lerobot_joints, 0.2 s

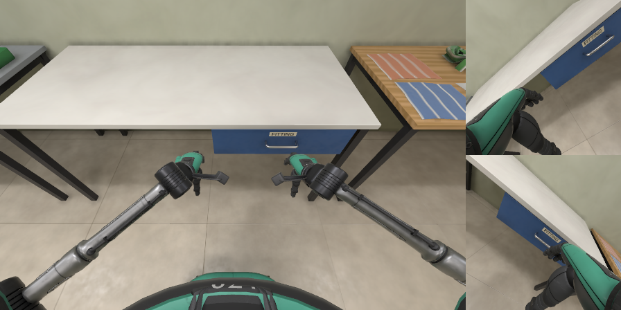R joints 8 47 -37 118 6 -61 54, 436 -190 811, 9 0 -100, 100 0 9, 96, tips 15 -10 123, 21 104 125, 4 104 125, -12 105 122, -28 102 103. L joints 10 31 -40 116 -4 -70 50, 437 111 819, 10 0 -99, -99 0 -10, 96, tips 15 10 123, 21 -104 125, 4 -104 125, -13 -104 122, -28 -100 105. Torso joints 311. Base. Head 0 49. Camera 104 0 1360, 61 0 -79, 0 -100 0
{"right_j1.pos": 8.1, "right_j2.pos": 47.1, "right_j3.pos": -37.0, "right_j4.pos": 117.9, "right_j5.pos": 6.2, "right_j6.pos": -60.6, "right_j7.pos": 53.7, "right_grip.pos": 100, "right_thumb_x.pos": 15.0, "right_thumb_y.pos": -10.4, "right_thumb_z.pos": 123.4, "right_index_x.pos": 21.1, "right_index_y.pos": 103.7, "right_index_z.pos": 124.8, "right_middle_x.pos": 3.7, "right_middle_y.pos": 104.4, "right_middle_z.pos": 124.9, "right_ring_x.pos": -12.5, "right_ring_y.pos": 105.1, "right_ring_z.pos": 121.9, "right_little_x.pos": -28.2, "right_little_y.pos": 102.2, "right_little_z.pos": 103.5, "left_j1.pos": 10.0, "left_j2.pos": 31.3, "left_j3.pos": -40.1, "left_j4.pos": 116.2, "left_j5.pos": -3.8, "left_j6.pos": -69.6, "left_j7.pos": 50.3, "left_grip.pos": 100, "left_thumb_x.pos": 14.8, "left_thumb_y.pos": 10.4, "left_thumb_z.pos": 123.3, "left_index_x.pos": 20.8, "left_index_y.pos": -104.2, "left_index_z.pos": 124.6, "left_middle_x.pos": 3.8, "left_middle_y.pos": -104.3, "left_middle_z.pos": 125.0, "left_ring_x.pos": -12.7, "left_ring_y.pos": -104.4, "left_ring_z.pos": 121.7, "left_little_x.pos": -27.6, "left_little_y.pos": -99.6, "left_little_z.pos": 104.8, "t1.pos": 310.8, "forward.pos": 0.0, "left.pos": 0.0, "turn_left.pos": 0.0, "pan.pos": 0.1, "tilt.pos": 48.7}

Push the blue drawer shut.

{"done": true}
